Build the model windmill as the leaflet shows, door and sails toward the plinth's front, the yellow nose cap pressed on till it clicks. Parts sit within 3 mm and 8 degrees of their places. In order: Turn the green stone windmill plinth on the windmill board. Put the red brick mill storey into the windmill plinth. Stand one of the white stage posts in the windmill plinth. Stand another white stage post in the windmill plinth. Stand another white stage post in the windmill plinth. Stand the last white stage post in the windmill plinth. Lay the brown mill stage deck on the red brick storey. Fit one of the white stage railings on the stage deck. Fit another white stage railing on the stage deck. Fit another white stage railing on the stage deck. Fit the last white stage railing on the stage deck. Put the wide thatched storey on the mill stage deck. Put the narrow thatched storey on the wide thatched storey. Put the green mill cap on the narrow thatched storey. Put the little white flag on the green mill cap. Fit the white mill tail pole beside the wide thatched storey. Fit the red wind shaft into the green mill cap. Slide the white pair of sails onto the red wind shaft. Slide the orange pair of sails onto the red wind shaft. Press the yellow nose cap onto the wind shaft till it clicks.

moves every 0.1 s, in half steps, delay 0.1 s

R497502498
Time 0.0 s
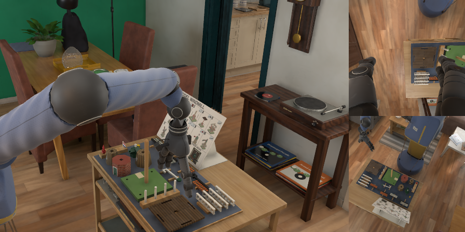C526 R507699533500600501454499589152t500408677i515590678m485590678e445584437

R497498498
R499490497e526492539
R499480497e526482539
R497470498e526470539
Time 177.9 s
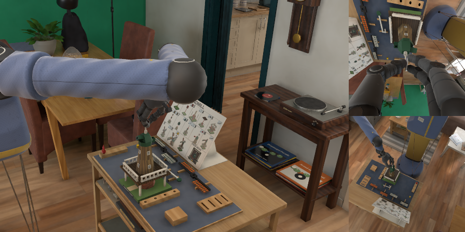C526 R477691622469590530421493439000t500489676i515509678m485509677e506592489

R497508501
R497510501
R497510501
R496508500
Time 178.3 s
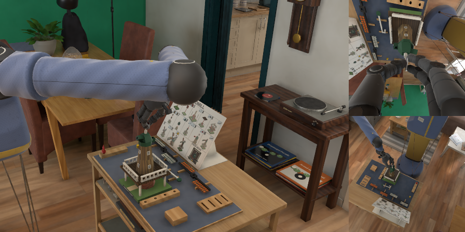C526 R478693622469590530421493439000t500489676i515509678m485509677e506593490

hold
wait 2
Rt500509496i500492496m500493497
Rt500503499i500497499m500498499
Rt500499500i500501500m500501500
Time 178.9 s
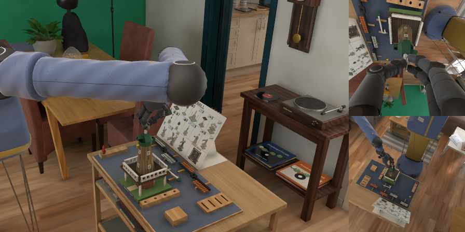C526 R477694622469590530421493439000t500489676i515509678m485509677e506593490

Rt500498500i500502500m500502500
Rt500497500i500503500m500503500
Rt500496500i500504500m500504500
Rt500491500i500509500m500508500
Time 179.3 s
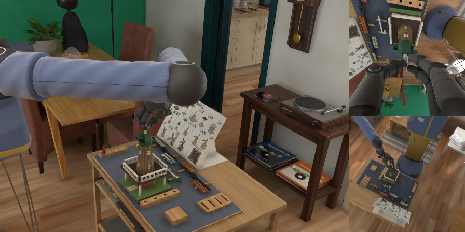C526 R477694622469590530421493439003t500487676i515512678m485512678e506593490

hold
hold
hold
R497496501m500501500
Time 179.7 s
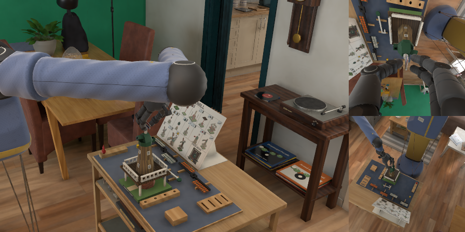C526 R477694622469590530421493439018t500478676i515520678m485519678e506593490

R501486498
R505474491500502500500
R517462475497508501500
R531460460492516502500
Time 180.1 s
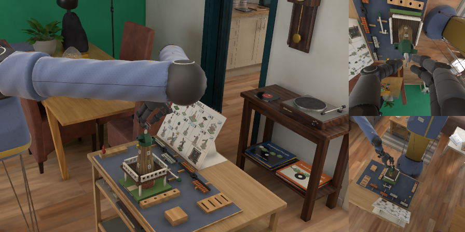C526 R479691621469590530420492440019t500478676i515520678m485520678e506592488

R547478449484532504500e489488461
R560510447478548505500e490498473
R560554473475556506500e502514504
R553590504475560506500e514530539
